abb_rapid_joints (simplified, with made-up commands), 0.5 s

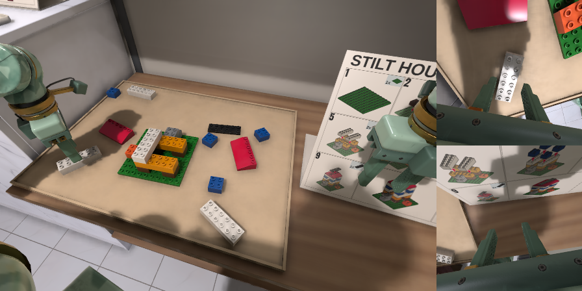R joints 106 33 -83 106 135 -121 -79, 497 -126 131, 0 0 -100, 23 -97 0, 43. L joints 131 109 -114 123 123 -117 29, 329 497 57, 0 -1 -100, -42 -91 1, 43. Torso joints 209. Base. Head 27 48. Camera 195 36 440, 60 30 -74, 45 -89 0
T_ROB_R: MoveAbsJ [106.2,33.3,-82.7,105.6,135.4,-121.0,-78.9], v10, fine, tool0;
T_ROB_R: g_MoveTo 43.3;
T_ROB_L: MoveAbsJ [131.2,109.5,-114.5,122.9,123.0,-117.3,29.4], v10, fine, tool0;
T_ROB_L: g_MoveTo 43.3;
Set_torso [209.5];
Set_base [0.0,0.0,0.0];
Set_head [27.0,48.0];

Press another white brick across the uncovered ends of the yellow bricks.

T_ROB_L: MoveAbsJ [131.1,109.5,-117.6,122.4,119.1,-113.4,26.1], v30, fine, tool0;
Set_base [-0.1,-0.1,0.0];
Set_head [26.9,48.1];
